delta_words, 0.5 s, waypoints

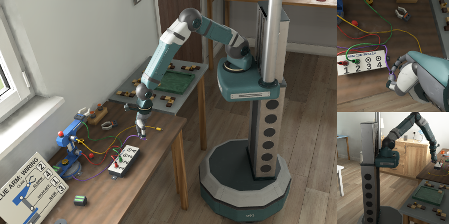R -219 1088 1228, 5 76 -65, -28 63 72, 2, tips 17 35 106, 21 57 108, 7 45 63. Base. Camera 1896, -6 61 79, 100 9 0

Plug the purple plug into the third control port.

R left 15 near 12 tipnear 8 ccw 8 tipleft 18 close 2t502509496i499491495m500500499 B500500500
